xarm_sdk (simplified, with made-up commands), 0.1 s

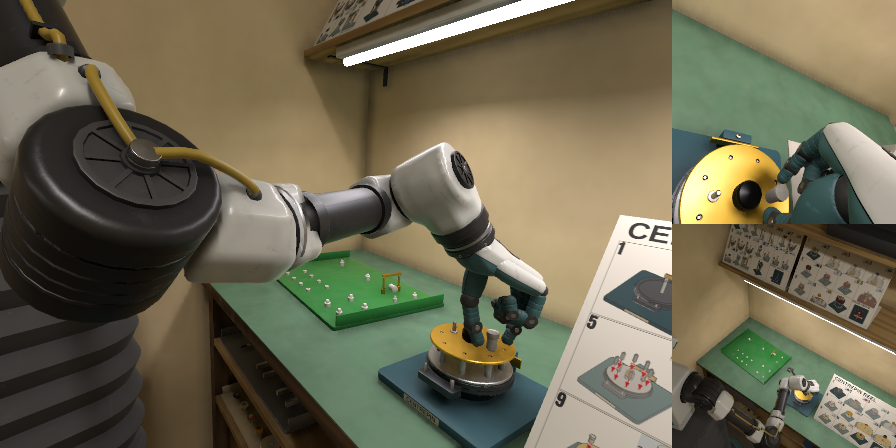R 419 -520 99, 0 0 -100, 77 -64 0, 14, tips 15 26 124, 15 67 125, 6 43 72, -10 40 62, -22 39 56. Base. Camera -58 -657 323, 74 64 -19, 66 -75 4
arm.set_servo_cartesian([419.0, -520.5, 99.3, 179.9, 0.0, 50.0])
arm.set_gripper_position(121)
arm.move_thumb(14.8, 26.1, 124.0)
arm.move_index(15.1, 66.9, 125.3)
arm.move_middle(6.4, 42.7, 72.4)
arm.move_ring(-10.1, 40.1, 62.2)
arm.move_little(-21.6, 38.9, 56.3)
base.move(0.0, 0.0, 0.0)

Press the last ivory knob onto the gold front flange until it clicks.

arm.set_servo_cartesian([418.9, -520.4, 99.1, 179.9, 0.0, 49.9])
arm.set_gripper_position(114)
arm.move_thumb(14.7, 26.3, 124.0)
arm.move_index(15.0, 66.5, 125.2)
arm.move_middle(6.4, 43.3, 74.5)
arm.move_ring(-10.1, 40.2, 65.3)
arm.move_little(-20.7, 38.8, 59.1)
